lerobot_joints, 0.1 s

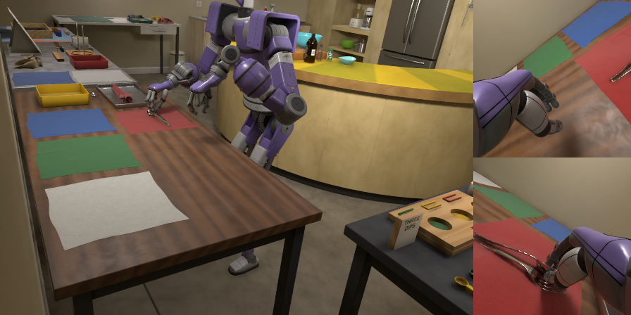R joints 30 28 -40 127 -5 -66 46, 451 -51 906, 32 17 -93, 93 13 34, 2, tips 15 39 124, 24 56 125, 7 55 125, -10 43 56. L joints 24 44 2 143 36 -99 34, 384 253 989, 0 0 -100, -100 -2 0, 22, tips 15 -28 124, 24 -65 126, 7 -66 125, -10 -40 66. Torso joints 471. Base. Camera 953 1445 1409, -48 -77 -41, -86 50 8
{"right_j1.pos": 30.2, "right_j2.pos": 28.2, "right_j3.pos": -39.9, "right_j4.pos": 127.3, "right_j5.pos": -4.6, "right_j6.pos": -66.4, "right_j7.pos": 46.5, "right_grip.pos": 2, "right_thumb_x.pos": 15.4, "right_thumb_y.pos": 38.6, "right_thumb_z.pos": 123.9, "right_index_x.pos": 23.8, "right_index_y.pos": 55.8, "right_index_z.pos": 124.6, "right_middle_x.pos": 7.0, "right_middle_y.pos": 55.1, "right_middle_z.pos": 124.5, "right_ring_x.pos": -10.0, "right_ring_y.pos": 43.0, "right_ring_z.pos": 55.7, "left_j1.pos": 24.1, "left_j2.pos": 43.6, "left_j3.pos": 1.8, "left_j4.pos": 143.1, "left_j5.pos": 36.0, "left_j6.pos": -99.5, "left_j7.pos": 33.6, "left_grip.pos": 23, "left_thumb_x.pos": 14.9, "left_thumb_y.pos": -28.0, "left_thumb_z.pos": 124.3, "left_index_x.pos": 23.8, "left_index_y.pos": -65.2, "left_index_z.pos": 125.6, "left_middle_x.pos": 6.7, "left_middle_y.pos": -65.6, "left_middle_z.pos": 124.9, "left_ring_x.pos": -9.8, "left_ring_y.pos": -40.2, "left_ring_z.pos": 65.6, "t1.pos": 471.2, "forward.pos": 0.0, "left.pos": 0.0, "turn_left.pos": 0.0}

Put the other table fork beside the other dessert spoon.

{"right_j1.pos": 30.2, "right_j2.pos": 28.2, "right_j3.pos": -39.9, "right_j4.pos": 127.4, "right_j5.pos": -4.6, "right_j6.pos": -66.4, "right_j7.pos": 46.5, "right_grip.pos": 6, "right_thumb_x.pos": 15.4, "right_thumb_y.pos": 36.7, "right_thumb_z.pos": 123.9, "right_index_x.pos": 23.8, "right_index_y.pos": 58.3, "right_index_z.pos": 124.7, "right_middle_x.pos": 7.0, "right_middle_y.pos": 57.5, "right_middle_z.pos": 124.5, "right_ring_x.pos": -10.0, "right_ring_y.pos": 43.0, "right_ring_z.pos": 55.6, "left_j1.pos": 24.0, "left_j2.pos": 43.6, "left_j3.pos": 1.8, "left_j4.pos": 143.1, "left_j5.pos": 36.0, "left_j6.pos": -99.5, "left_j7.pos": 33.6, "left_grip.pos": 24, "left_thumb_x.pos": 14.8, "left_thumb_y.pos": -27.9, "left_thumb_z.pos": 124.3, "left_index_x.pos": 23.7, "left_index_y.pos": -65.2, "left_index_z.pos": 125.6, "left_middle_x.pos": 6.7, "left_middle_y.pos": -65.7, "left_middle_z.pos": 124.9, "left_ring_x.pos": -9.8, "left_ring_y.pos": -40.2, "left_ring_z.pos": 65.7, "t1.pos": 471.2, "forward.pos": 0.1, "left.pos": -0.2, "turn_left.pos": 0.0}
